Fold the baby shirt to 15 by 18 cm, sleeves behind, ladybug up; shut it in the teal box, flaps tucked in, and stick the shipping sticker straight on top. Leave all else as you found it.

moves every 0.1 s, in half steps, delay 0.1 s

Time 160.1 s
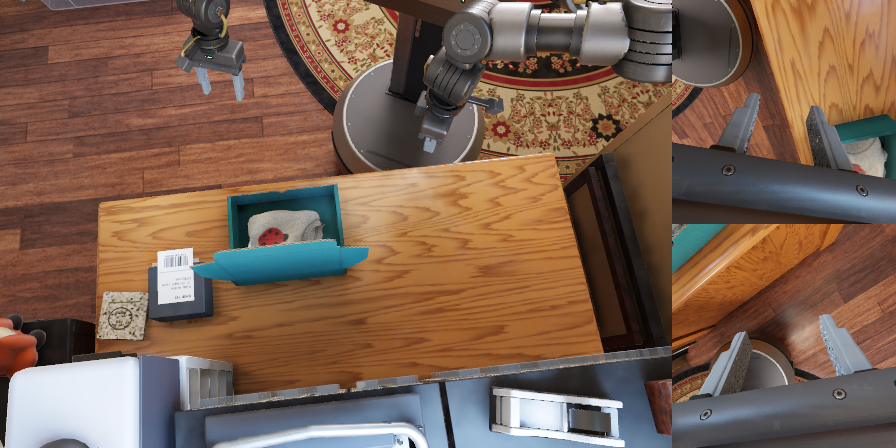C573 R430746398496596471404504528066e399668466 L538734362500600500460500408046e599643355

B500501494
L506504497 B501501486
B501501474
L497498509 B500501464
B500500454
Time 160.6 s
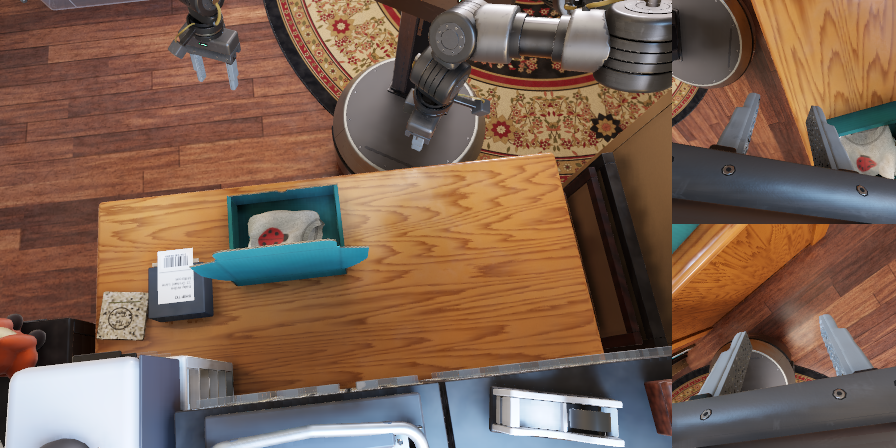C573 R426746405494596472406504534066e399668476 L532734363500600500454500411046e593643353

R500500506 B500500447
B500500440
L502502504 B500500434
B501500428
B500500424
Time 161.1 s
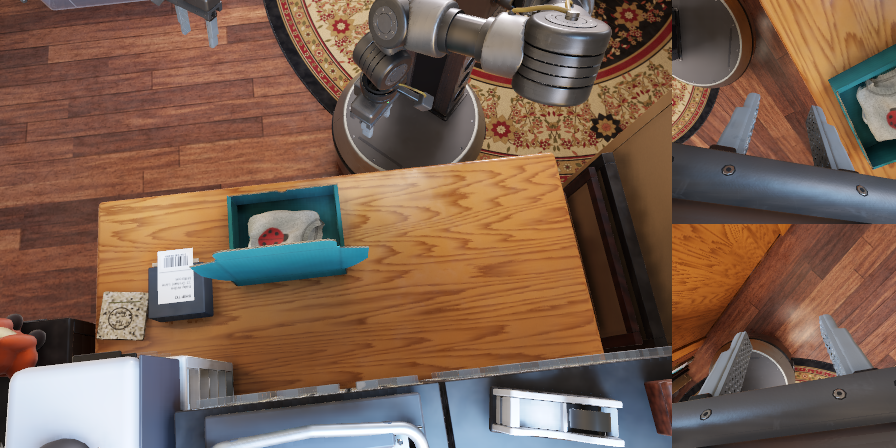C573 R414746435488596474416504554066e404668509 L508734371500600500436500423046e567643348

R502502504 B500500421
B500500420
L502500504 B499500420
B499500421
B500500422
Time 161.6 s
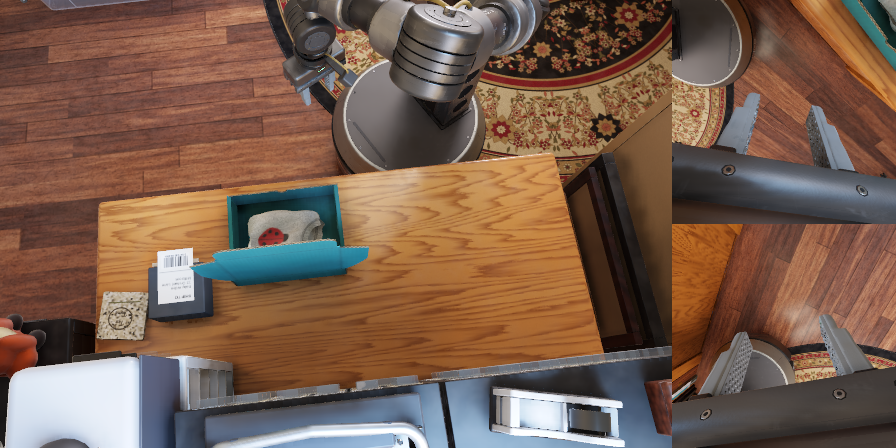C573 R409746479481596479436504576066e421668552 L479734390500600500416500446046e529643350

B501500424
B501500427
B501500432
B500500440
B500500447
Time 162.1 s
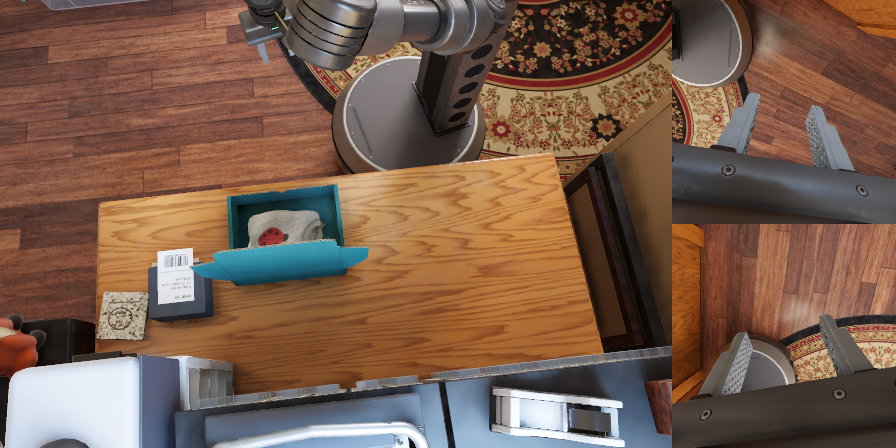C573 R416746517476596484458504591066e448668585 L460734412500600500405500470046e496643362

R499504499 L500506500 B498500451
B498500460
B500500472
B501500483
R506502514 L510494515 B501500493
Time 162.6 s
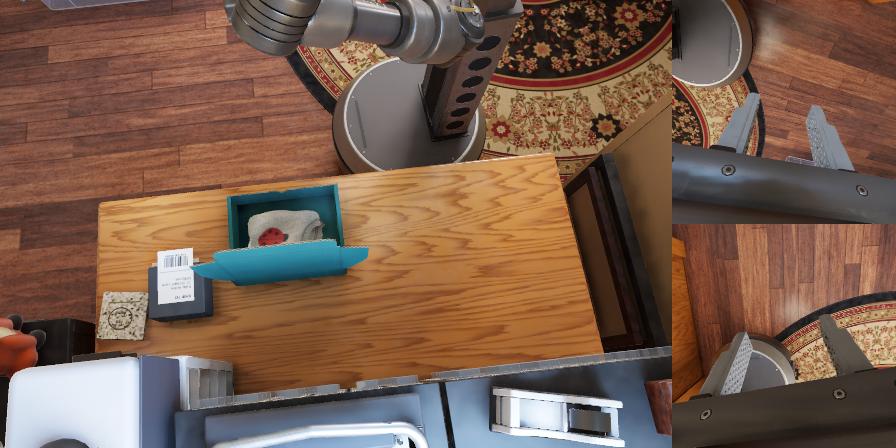C573 R424746536474596488472504596066e470671604 L452735426500600500401500485046e477642377

B505500500
B513500502
B524500501
B534500501
B543500500
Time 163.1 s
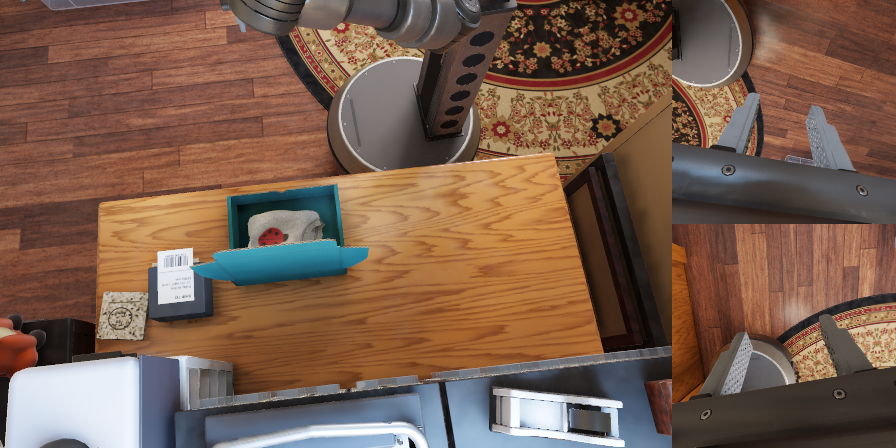C573 R419746538473595488473505596066e464670602 L447733428499600499401499486046e471644375

B551500500
B557500500
B562500500
B565500500
B567500500
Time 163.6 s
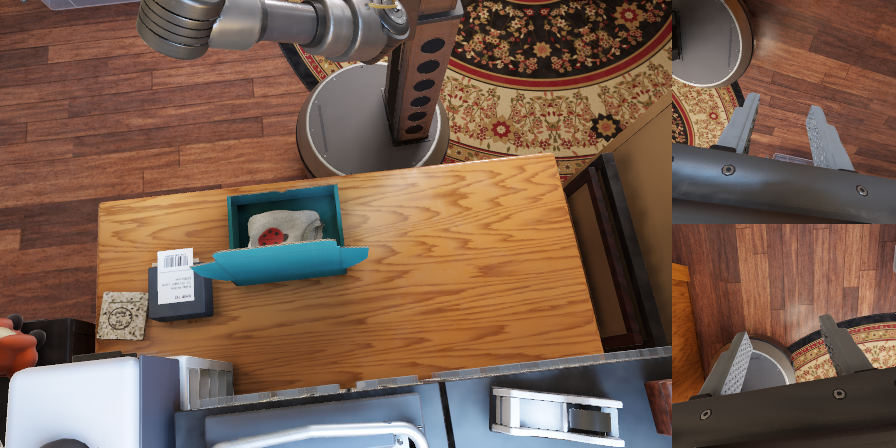C573 R389745532473596488473504596066e435668596 L417733422499600500401499485046e445643368

B567500500
B566500500
B563500501
B557500500
B550500500
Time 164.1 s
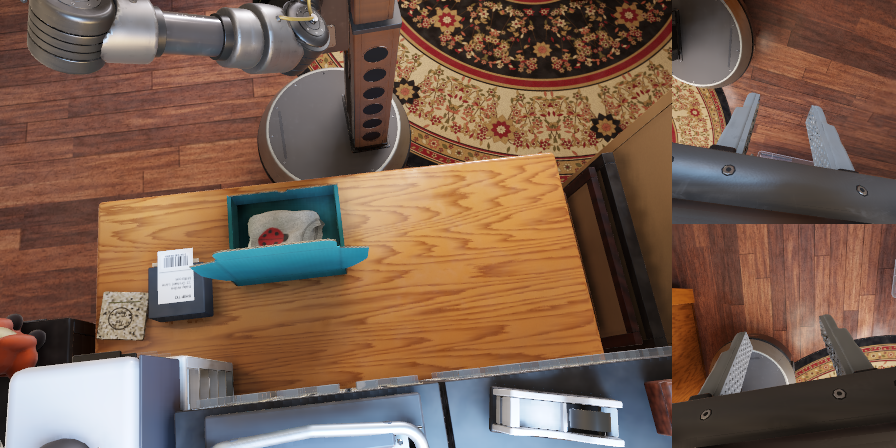C573 R352746527474596488473504596066e399668591 L381734417500600500401500485046e409643363

B543500500
B533500499
B523500500
R510496501 B513500500
B504500502
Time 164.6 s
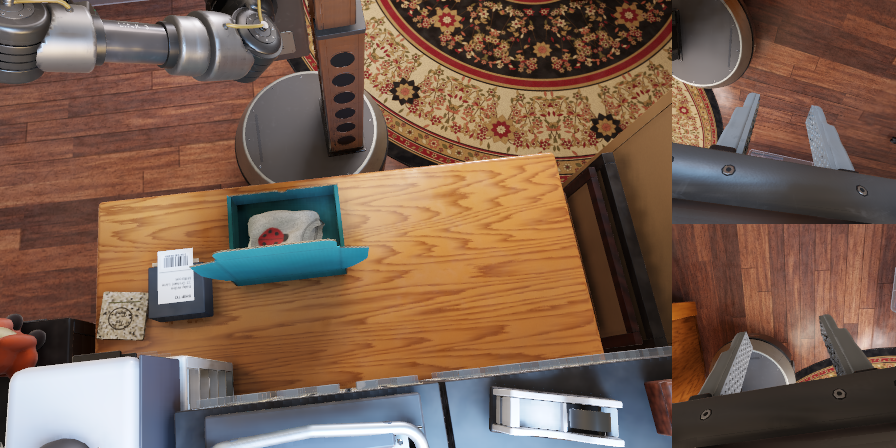C573 R333746524474596488473504596066e379668588 L361734414500600500401500485046e389643360

B500500506
B499500513
B500500520
L501502499 B500500527
B500500533
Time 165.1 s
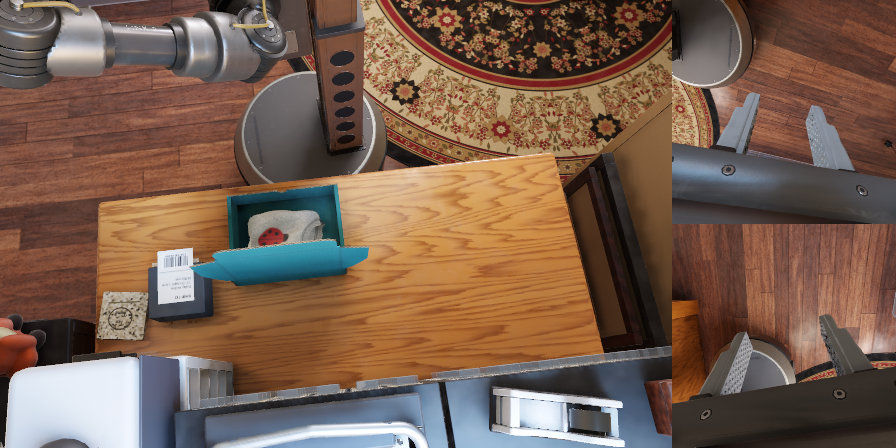C573 R331746519474596487468504595066e373668585 L364734410500600500402500481046e391643357

R503500497 B500500540
B500500546
B500500552
L504502498 B500500557
B500500561
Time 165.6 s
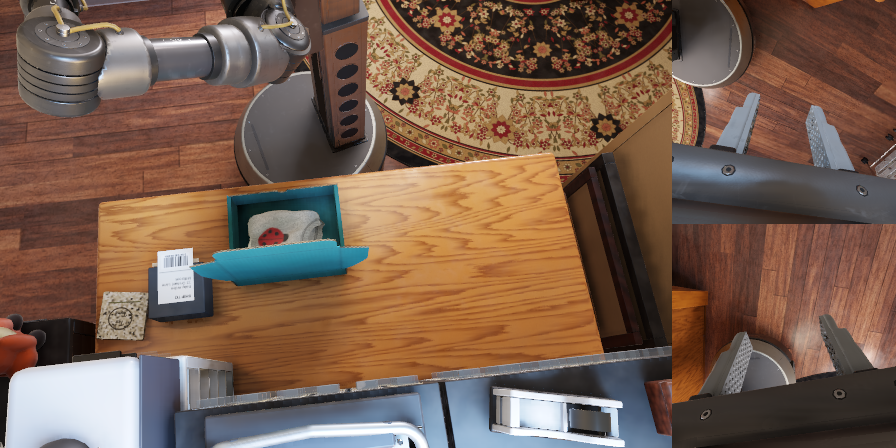C573 R323746495477596483453504588066e355668569 L374734393500600500406500465046e408643347

R504500498 B500500567
B500500570
B500500574
B500500577
B500500579
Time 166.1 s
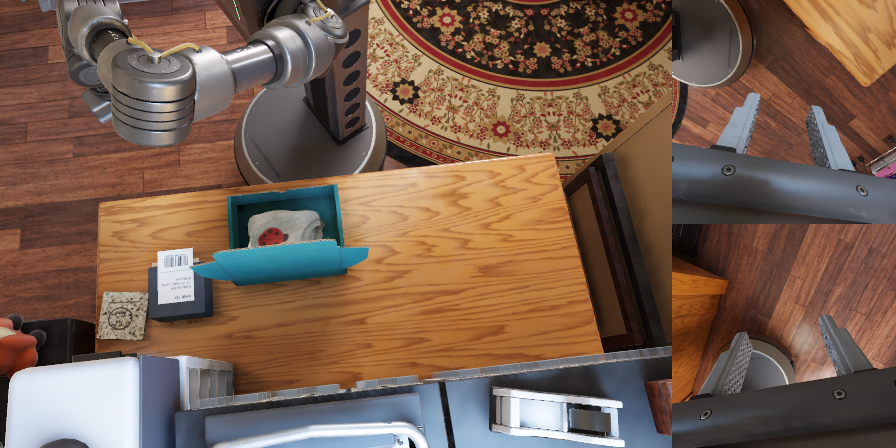C573 R318746457482596477431504573066e330668538 L394734372500600500419500441046e439643336

B500500582
B500500584
B500500584
B499500585
B499501585
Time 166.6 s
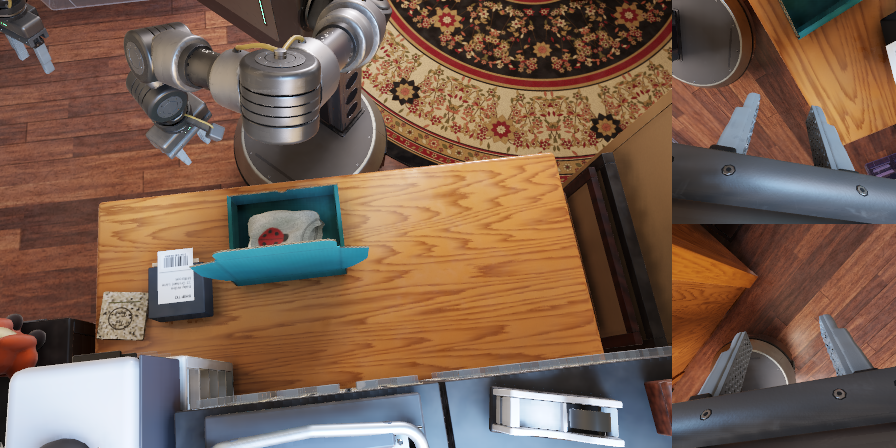C573 R326746412490596473412504548066e312668493 L424734355500600500441500419046e477643334

B500501584
B500501582
B500501580
B500501577
B501501574
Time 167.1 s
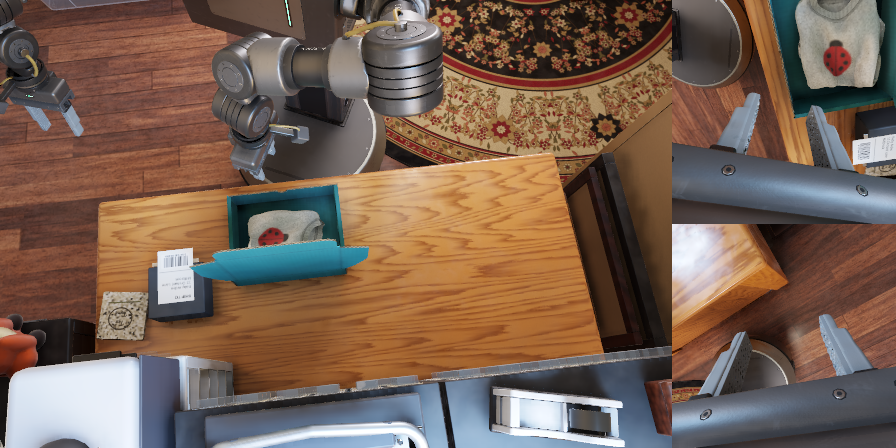C573 R347746373498596471402504519066e310668445 L459734349500600500468500405046e516643345

B500501570
B500501565
B500501561
B500501556
L497502503 B499501551
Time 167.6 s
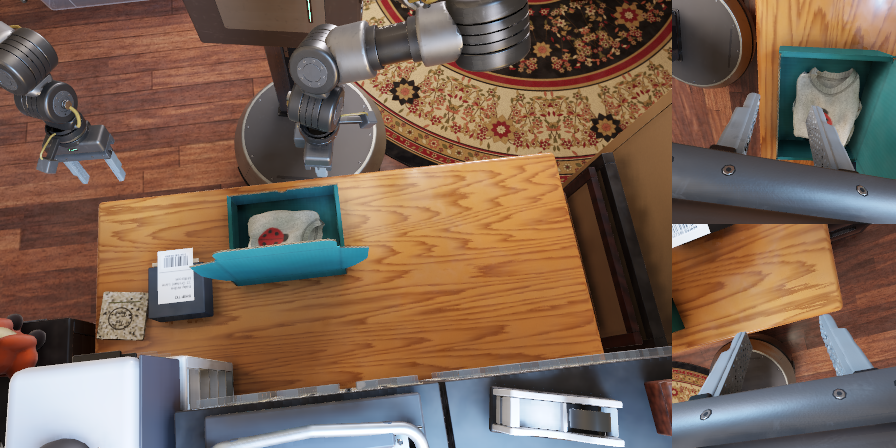C573 R373746346506596472400504494066e318668406 L487734350500600500493500400046e543643362

B499501544
R500500506 B500501538
B500501533
B500501526
L497502503 B499501519
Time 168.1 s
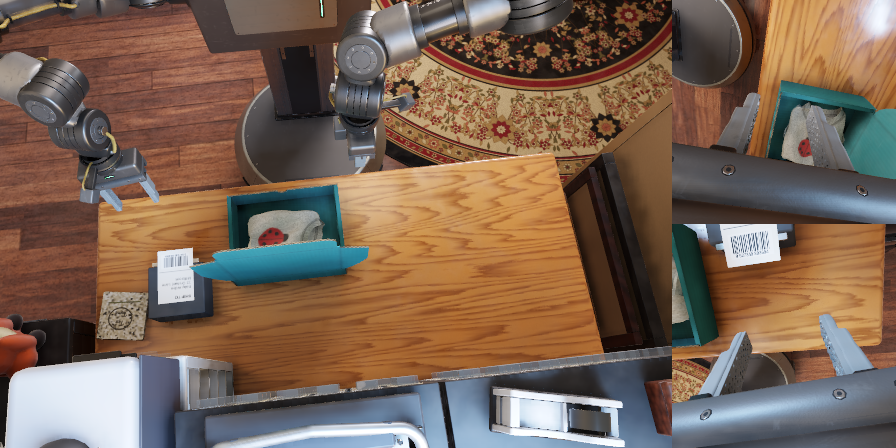C573 R391746334510596473402504479066e329668383 L503734355500600500508500400046e558643376

B499501512
R497500506 L497500503
hold
hold
hold
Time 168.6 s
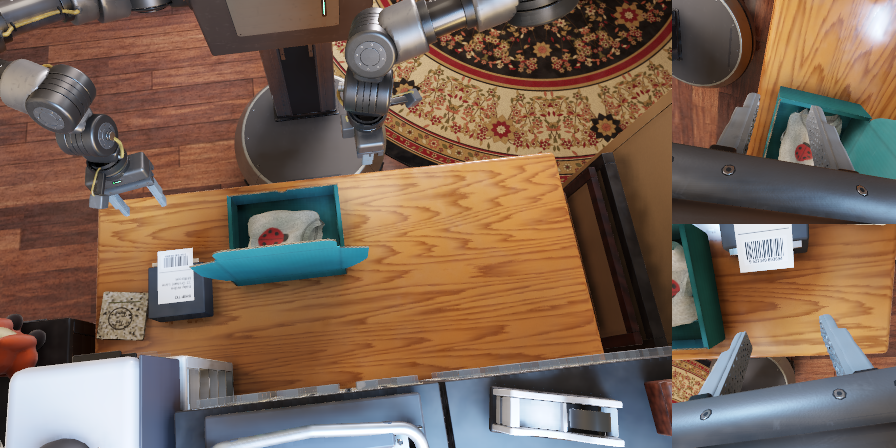C573 R393746332511596473403504476066e331668379 L505734356500600500511500401046e560643380

L508494486498500514500 B500500500
L513486468497500530497
R503500503 L518482460497500538500
L517482458496500537500
L513482460496500537500
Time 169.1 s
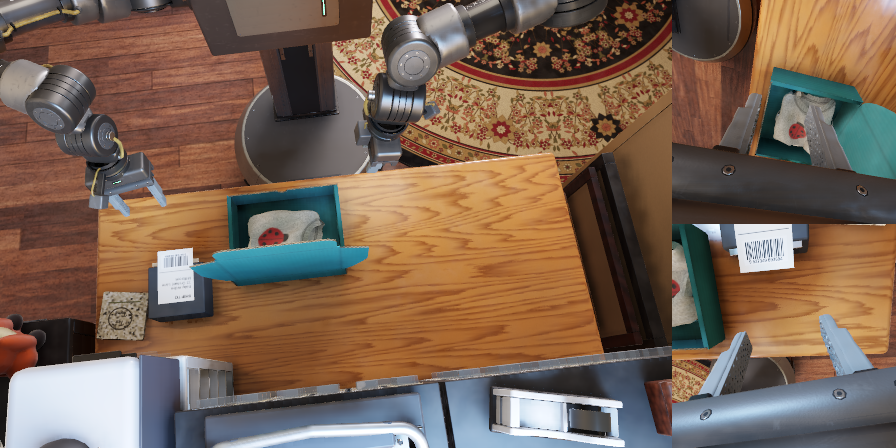C573 R394746332511596473403504476066e331668379 L508731349480598498511501401043e573648383

L506482462496500537497
L507482463496500537500
L507482463496500537500
L506484464496500537500
L506486464496500537496e530550500
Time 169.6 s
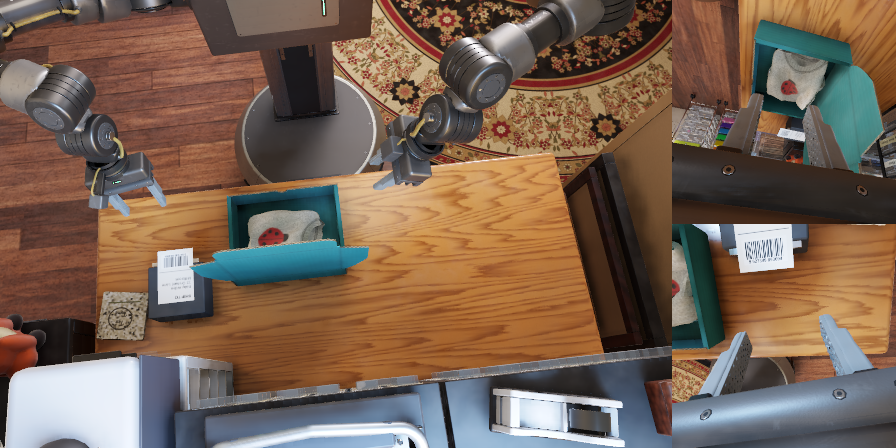C573 R393746332511596473403504476066e331668379 L510726338449586495510501401040e591660388

L503484465496500537500
L502484466496500537500
L502486466496500537500
L502486466496500537497
L502486466496500537500
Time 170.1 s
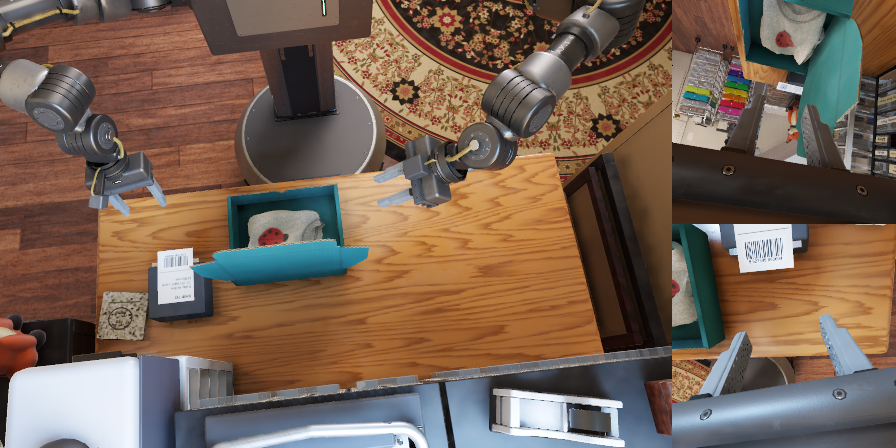C573 R393746332511596473403504476066e331668379 L510722328424565493510500400033e600673391

L502488469496500537500
L500488470496500537500
L500490470496498537497
L502490469496498537500
L500490470497500535500
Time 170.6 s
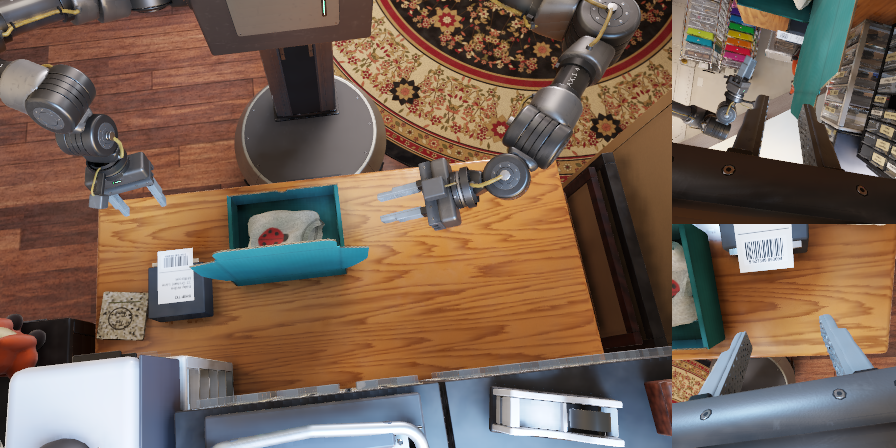C573 R393746332511596473403504476066e331668379 L511718319407536490510500401030e604689391

L496494469498500531500
L489498468498500526497
L478498465498500523500
L468496467496500521500
L464498472496498521500
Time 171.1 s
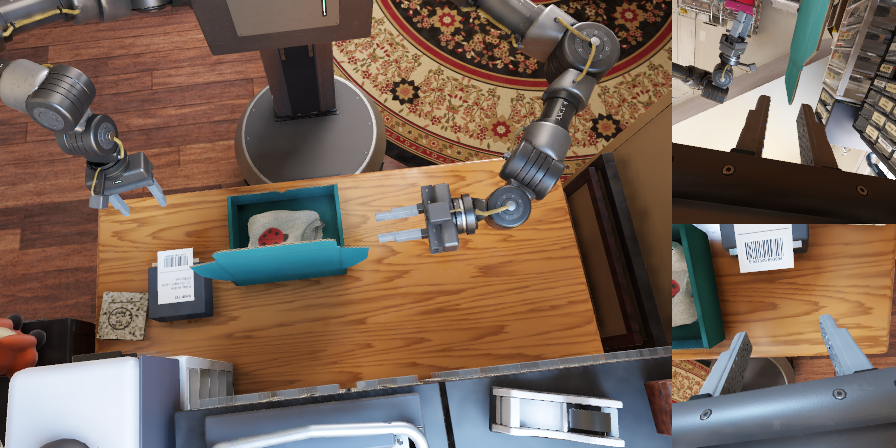C573 R393746332511596473403504476066e331668379 L508717309401512491510500400027e601702386

L464498480498498520500
L463500490498500514500
L465500497499500507497
L466500498e465504467
L465498500
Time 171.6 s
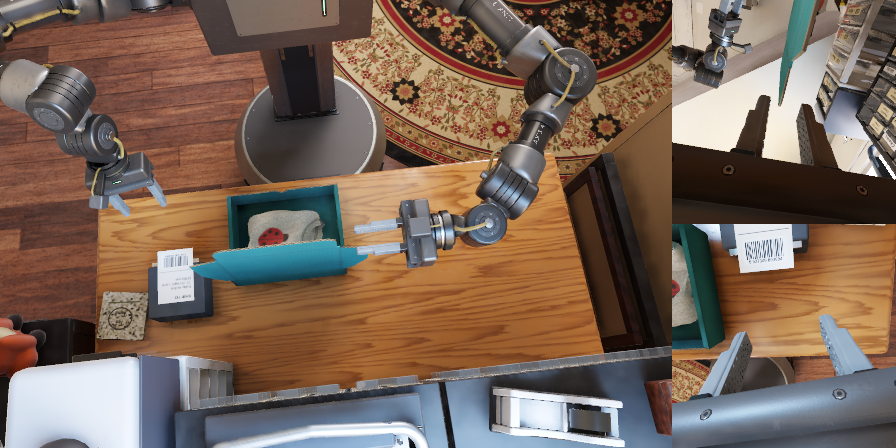C573 R393746332511596473403504476066e331668379 L498716305400500490510500400024e594711380

L465500500
L462500500
L463502501
L465500503
L477500504
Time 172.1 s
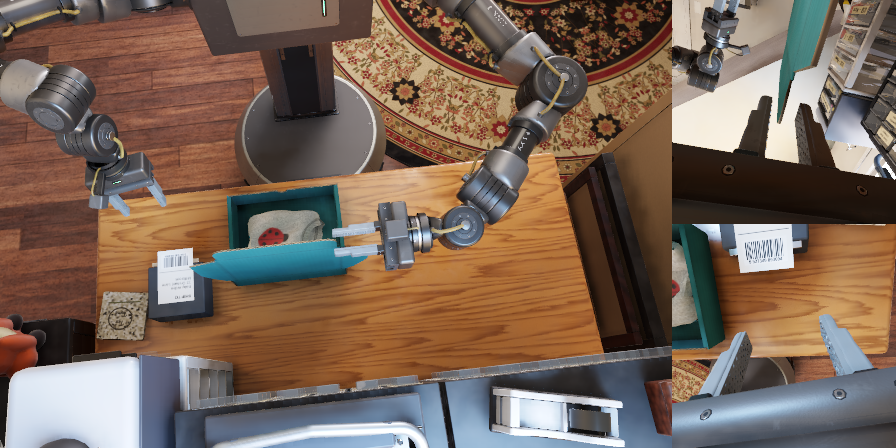C573 R393746332511596473403504476066e331668379 L488716304400500490510500400024e589711376

L492500503
hold
hold
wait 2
L500500503500500500489
hold
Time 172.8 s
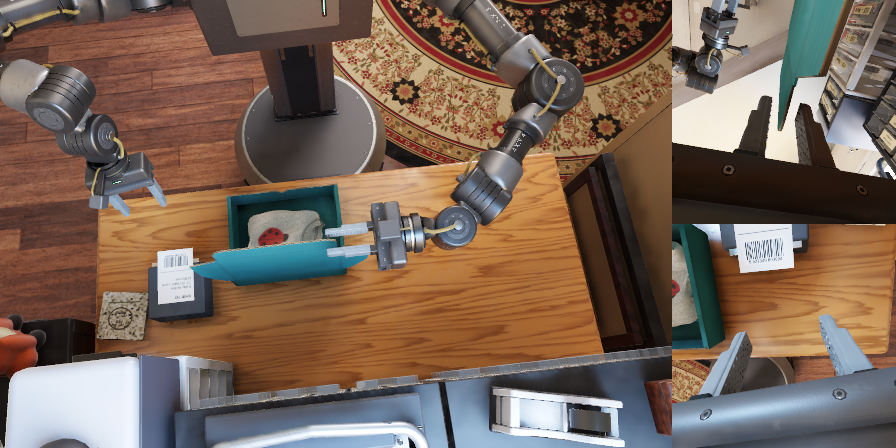C573 R393746332511596473403504476066e331668379 L486716304401500490510500401024e588711375

hold
hold
L502502504499500499500
L502502504497500500500
L502500504496500499496
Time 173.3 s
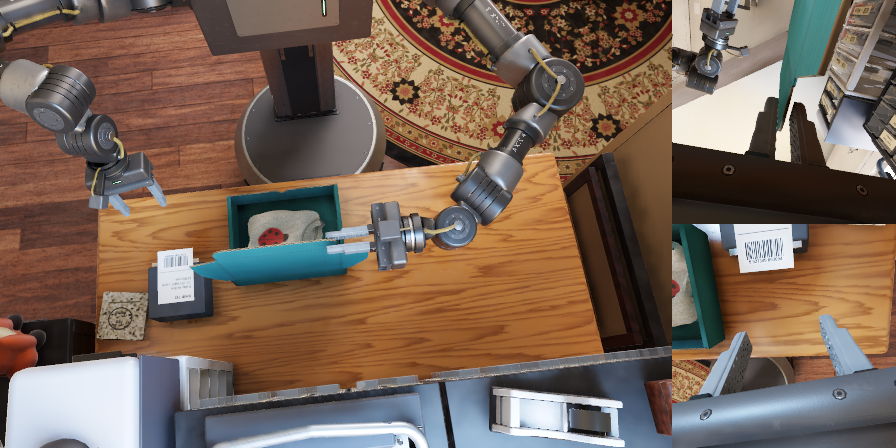C573 R393746332511596473403504476066e331668379 L486716304401500490510499401013e588711375

L500500503496500499500
L500500503490500499500
L500502503483500498500
L502500504477500498500
L502500504474500498500
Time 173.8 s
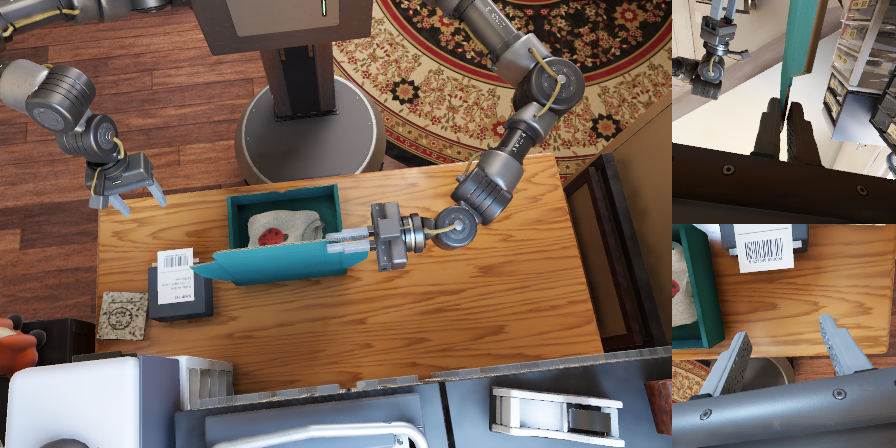C573 R393746332511596473403504476066e331668379 L486716303400501490510490401008e588710375

L500500506470500497500
L500500508467500497500
L499502513466500498500
L499502513465500497500
L499504513463500496500
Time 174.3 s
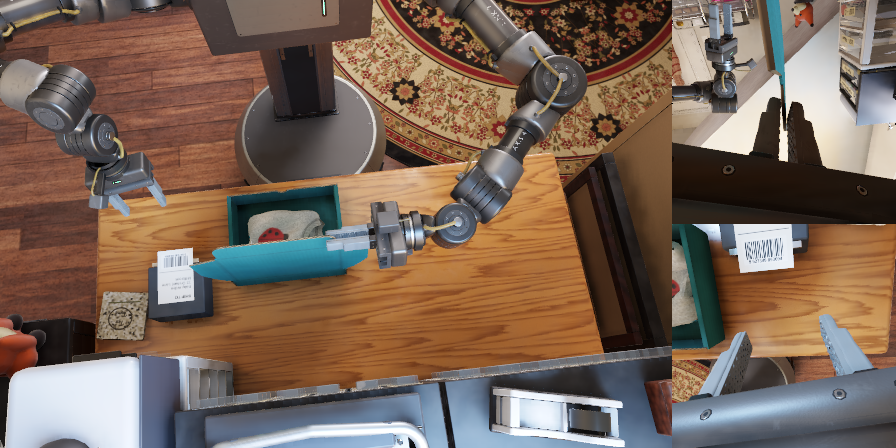C573 R393746332511596473403504476066e331668379 L486716305400500490509462408009e588709375

L499504513460500496500e491492492
L499506513460500496500
L500506511460500496500
L500508511462500497500
L500510511460500496497
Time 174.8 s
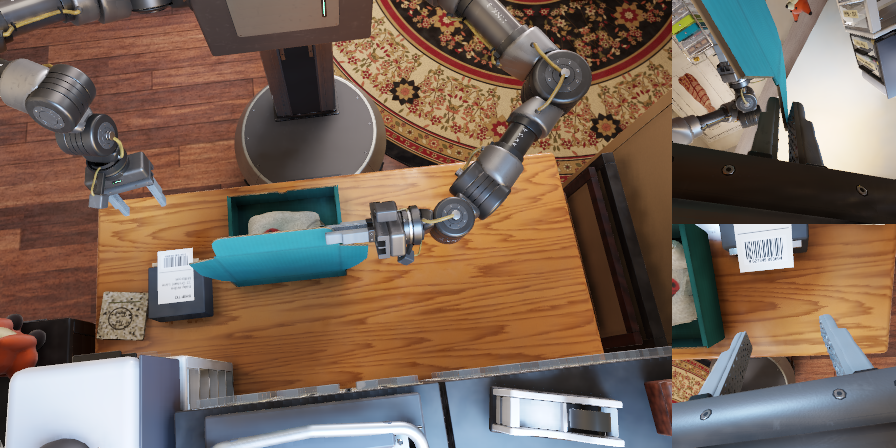C573 R393746332511596473403504476066e331668379 L486717308400500490507433426010e590706376

L500512511460498496507
L500512508462498494500
L500506508470500497510
L500502508484500499497
L500502506494500500491
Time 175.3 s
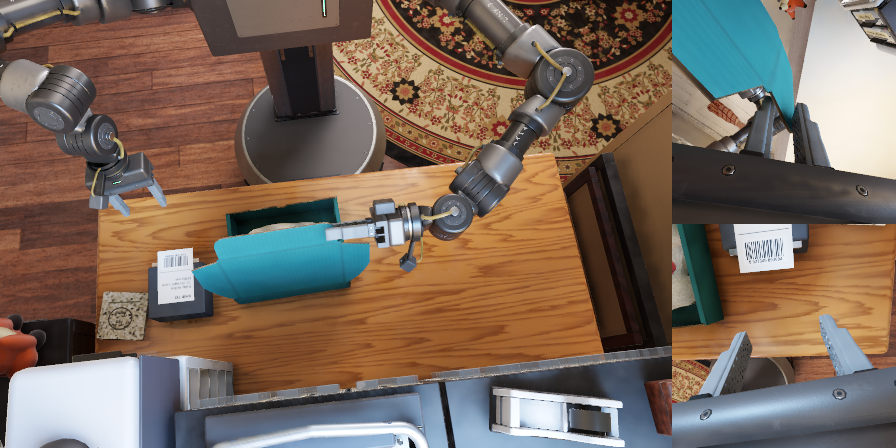C573 R393746332511596473403504476066e331668379 L486719309401500490505414449018e591705376

hold
hold
hold
hold
hold
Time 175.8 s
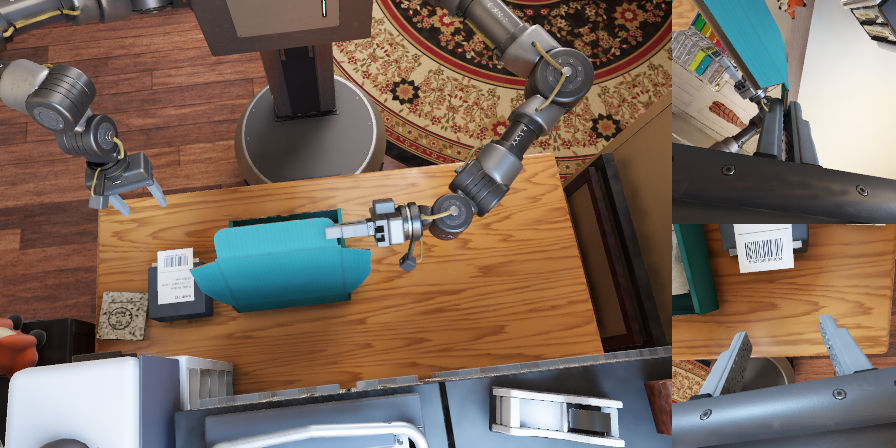C573 R393746332511596473403504476066e331668379 L486719309401500490505414450008e591705376

hold
L502500504500500500500
hold
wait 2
R531502507499504501503
R564504511500506503506
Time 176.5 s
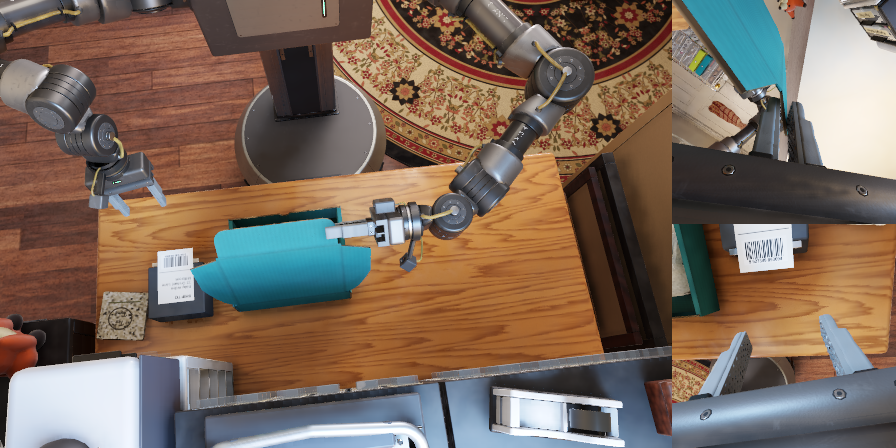C573 R393746332511596473403504476066e331668379 L486719309401500490505414450009e591705376

R581506513500506503500
R582508511500508503500
R578508513501508501500e593480439
R577508512501508501505
R575508510499508501500
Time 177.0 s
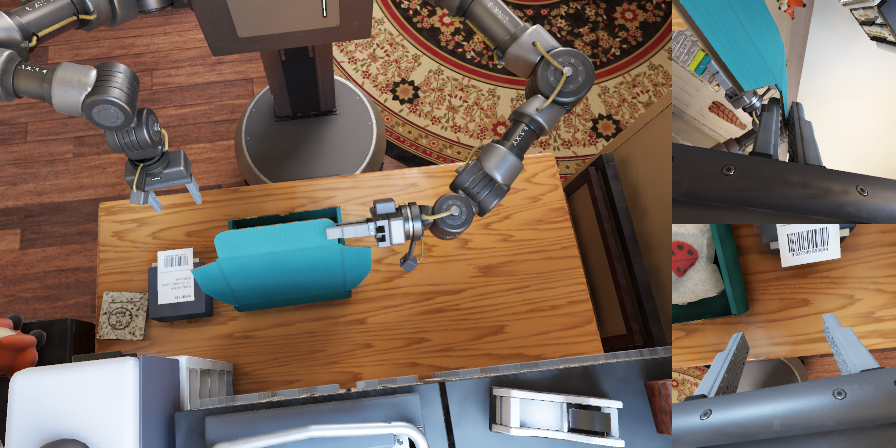C573 R412748334507596473402502483072e350661365 L486719309401500490505414449009e591705377

R578510510499508501503
R578512510500508503500
R575512510501506501500
R578514510501504501500e589508469
R580514509503502500505e587510474
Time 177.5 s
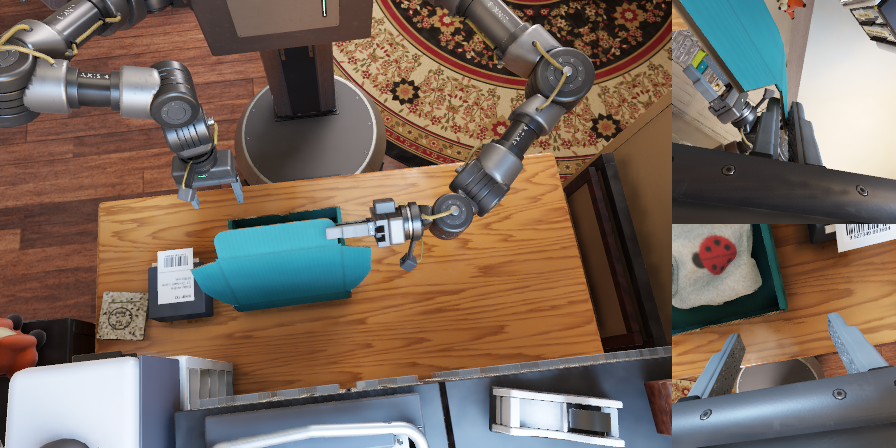C573 R431750336503596473401500490080e374658354 L486719309401500490505414449009e591705377

R585516506503500500500
R585516503503500500500
R582520500503500500500
R575522499503500500505
R564524499503500500500
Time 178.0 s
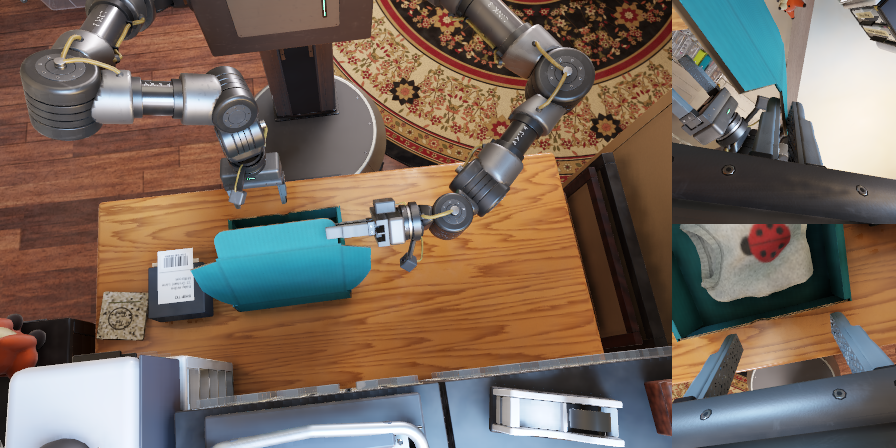C573 R453754336502597475400500491085e397660350 L486719309401500490505414449009e591705377

R551524498503500500500
R537524496506498500500
R528528493507498498500
R522532491507500498500
R518534492507500501500
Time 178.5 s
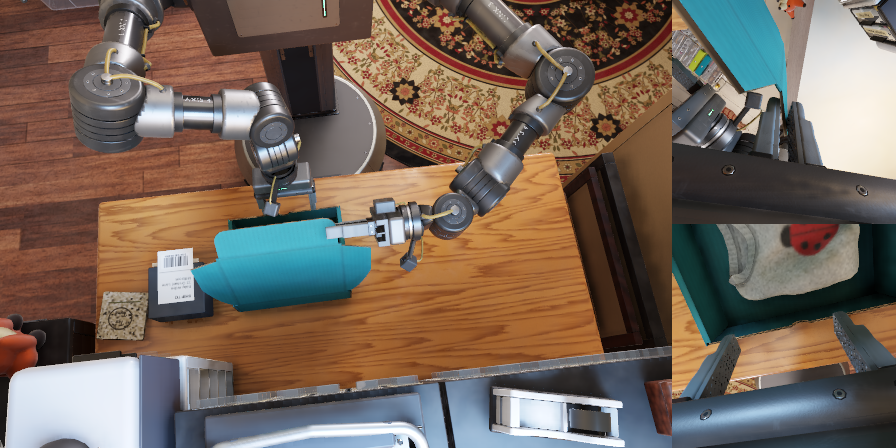C573 R466761334502598480401500490090e409666347 L486719309401500490505414450009e591705377

R514534494507500501500
R508532497507500501500e515530492
R504532498506500500500
R501530501506500500500
R500528503
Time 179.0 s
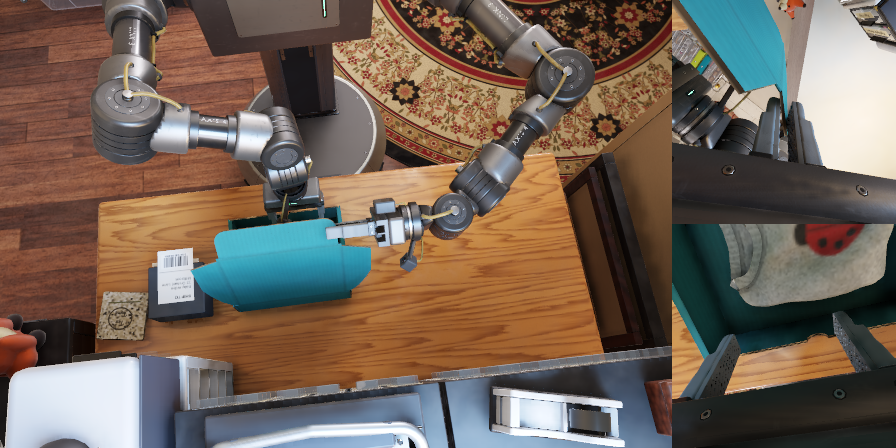C573 R469769332501599486401500490090e413673345 L486719309401500490505414449009e591705377

R499528504504500501500
R500526503504500501500
R500524503504500501500
R499516504503500500500
hold
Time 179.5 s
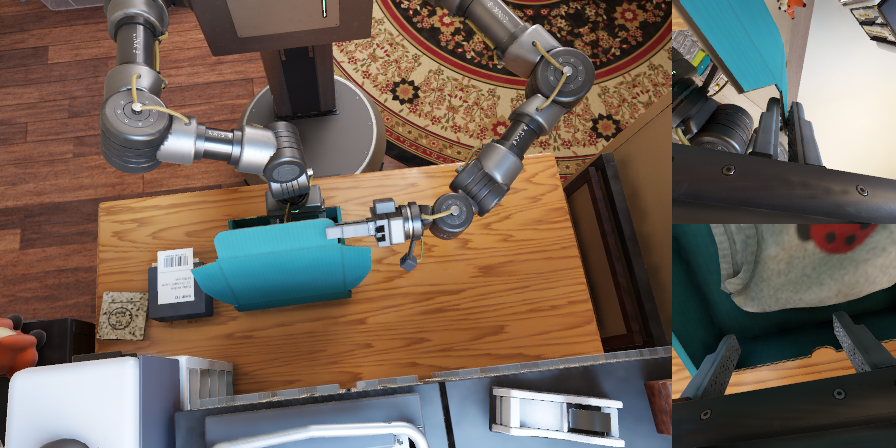C573 R469776331501600491400500490090e414679344 L486719309401500490505414449009e591705377

hold
hold
R499500513 L500502500
R498502523 L500502497
R498502528 L501502496
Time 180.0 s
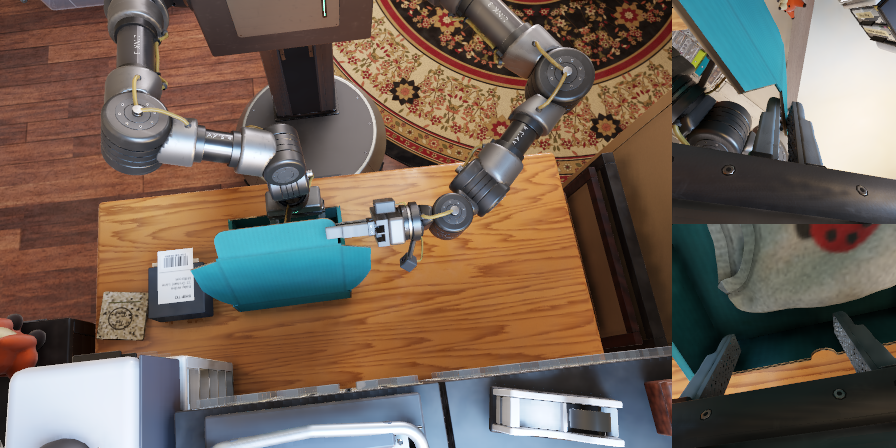C573 R469777332501600491401500490090e413679344 L486719309401500490505414449009e591705376

R497502527 L500502497
R498500526 L500502497494500500500
R498500526 L500502497490500499500
R498500526 L500504497486500498500
R498500523 L500504500480500498500
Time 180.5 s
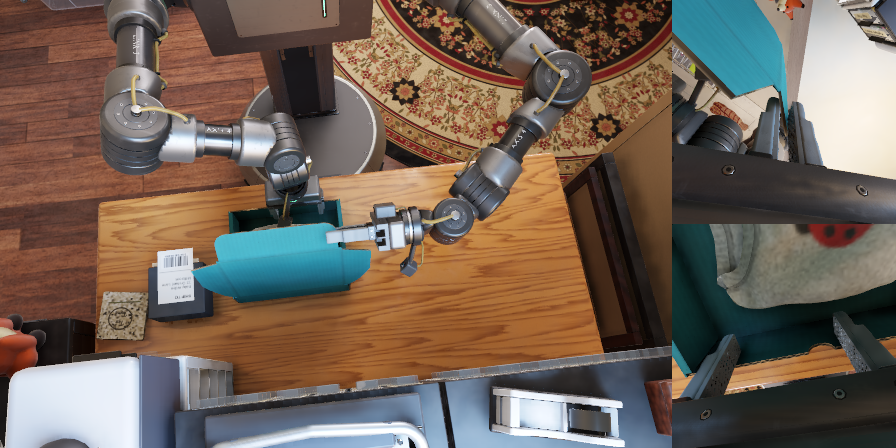C573 R468777338501600491401500490090e413679344 L486719307400500490505413452010e590706375

R498502520 L501506501474500498500
R499502518 L501508501472498498500
R498502517 L500510503469498495500
R499502516 L500512503466500496497
R499500513 L502512504463500496500
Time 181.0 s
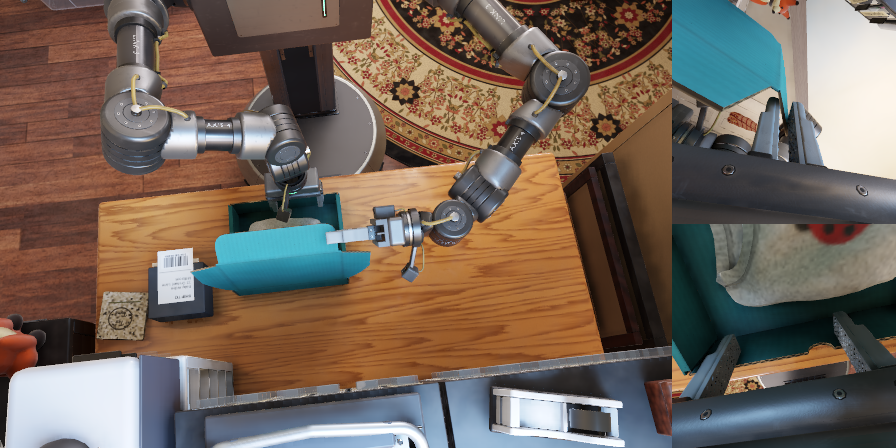C573 R468777342501600491400500490090e414679344 L486720307401499490503404471010e589705375

R499500510 L502512504463500496500
L502514504460498496500
L500510506459500497500
L500508506467500497500
hold
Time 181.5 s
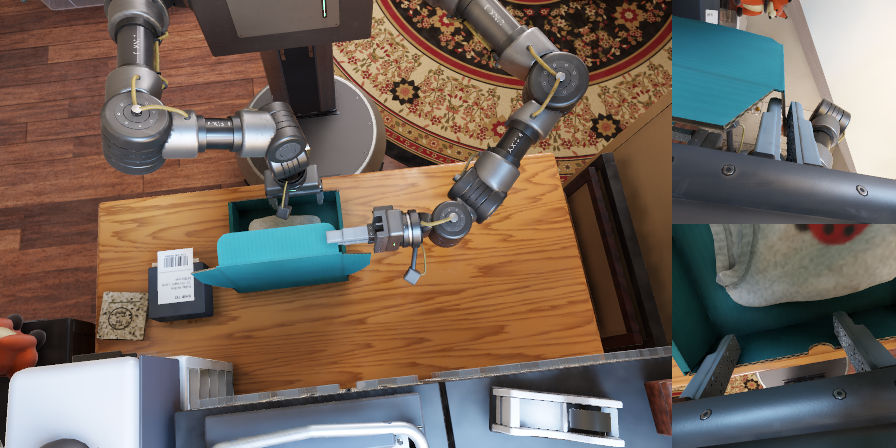C573 R468777343501600491400500490090e414679344 L486723307400499490500400504007e588705375

hold
L500502506490500499505
L500506506480500498500
L500508503472500498500
L500512503467500497496
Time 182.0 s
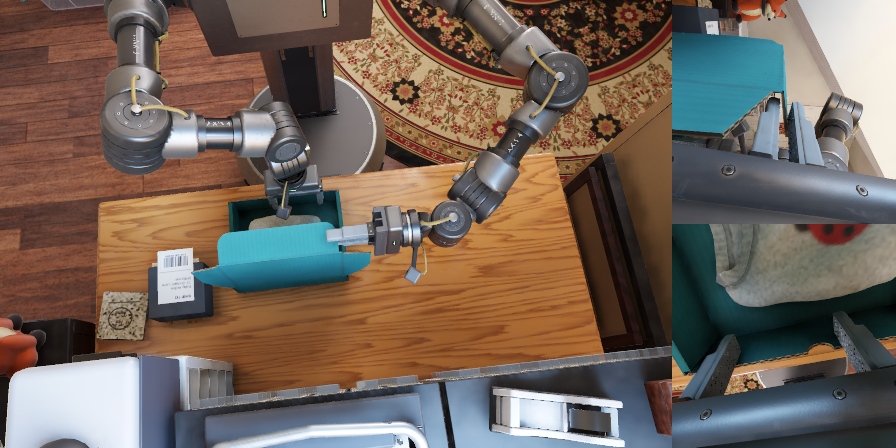C573 R468777343501600491400500490090e414679344 L486723308400499490499402518013e588704375

L500514503469500495500
L501514501472500495500
L501510501474500498500
L500508503480500498505
L499504504496500499500
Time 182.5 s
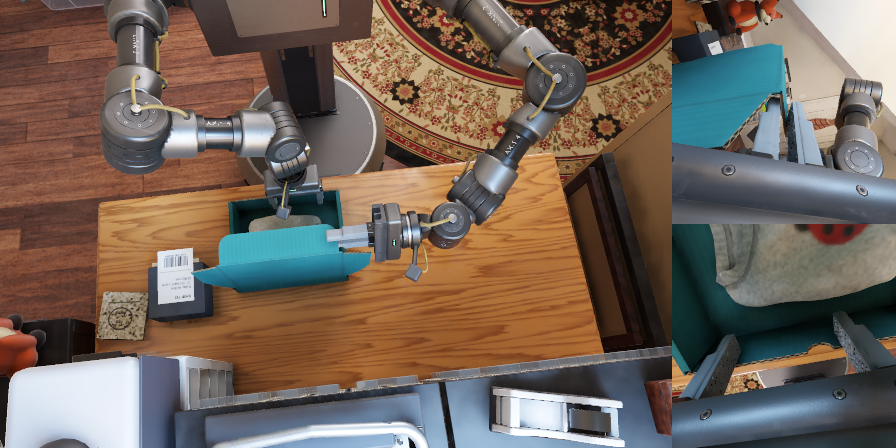C573 R468777343501600491400500490090e414679344 L486725308400499490497410543009e588704374

L500498506511500500513
L500492506524500501500
L502490504531500502508
L502488504533500503500
L502486504533500503505
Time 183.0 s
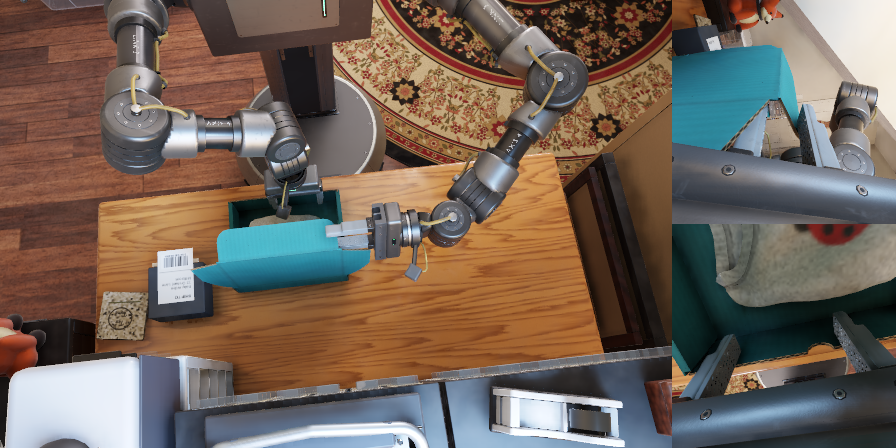C573 R468777343501600491400500490090e414679344 L486724308400500490497405532031e588704374

L500488503527500503500
L499490504520500502500
L499494504511500500500
hold
L500500503500500500500
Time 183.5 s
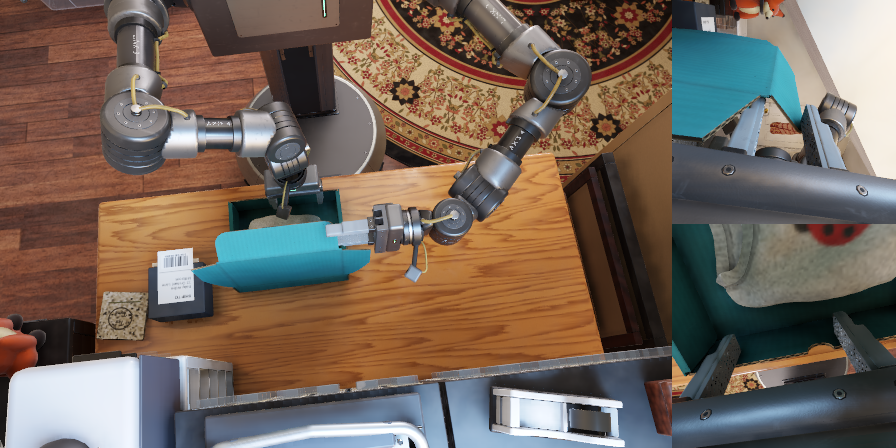C573 R468777343501600491401500490090e414679344 L486721308400500490499401511036e589704375

hold
R499500501 L500500503500500500507
R499498499 L499496504
R500496497500500500497 L499492504500500500512
R500486497497496497500 L499492504
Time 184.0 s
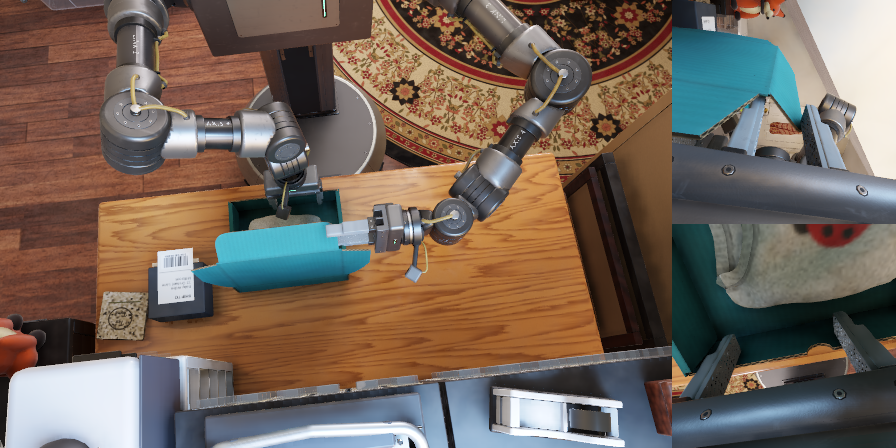C573 R467776343501600491401500490090e413679344 L486721308400500490499401511041e589704375

R497476497496492496500 L502496504
R492462500494490495500 L509498505
R489454500496490493493 L519498506e497504494
R486450500497490494500 L531500507e501502499
R483454501496488496495 L539500509
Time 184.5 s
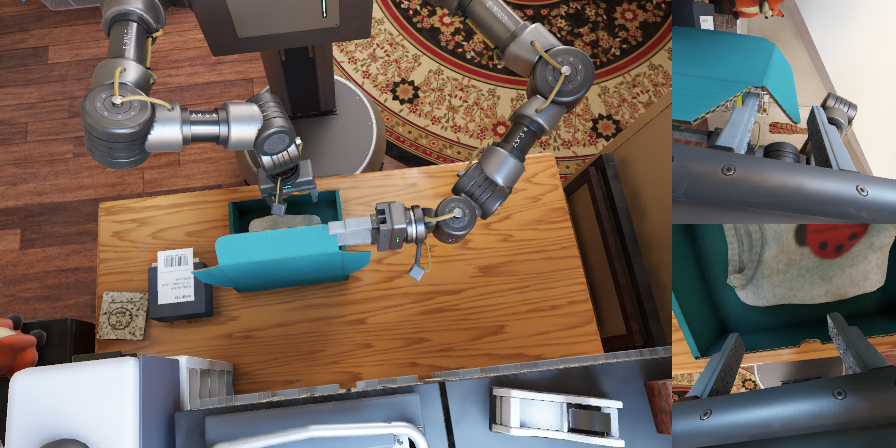C573 R466769342506599488401504483080e408673345 L488719308400500490499401511048e590703376

R476460497493484493500 L543502507
R470468494491478489495 L541500506497500500497
R457472490490476488500 L536502506488504495500
R443474488490476488495 L531504505480508489500
R434474485490476488500 L530506503476508488500
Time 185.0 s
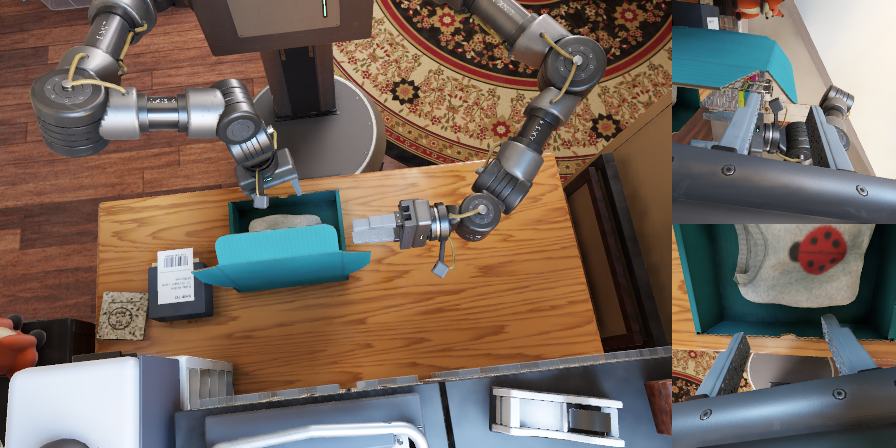C573 R459759340515597483406509467070e392667347 L499719309400501491498401514045e595701380

R430476484490476488495 L531510502474508490496
R426476483490476488500e374522533 L533510500473508488500
R424478481490476488495e374526541 L531512499474508487500
R427478481490476488500e386530546 L525510499474510487500
R431478480490474488495e397534549 L521510498474510487495
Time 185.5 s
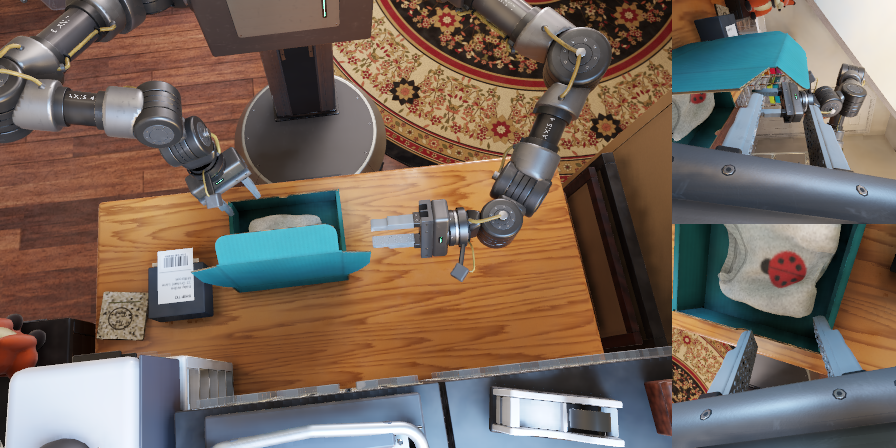C573 R440752335531593479417515446055e360669355 L507722309401510497489408537041e596697381

R440478479490474488500e412534547 L515510498473508488500
R448478482490476488496e429532543 L511510500473508488500
R458476477488474486500 L507510501474508487500
R462474473488472486496 L503510500474508487500
R465472464488472486500 L500510500473510488500
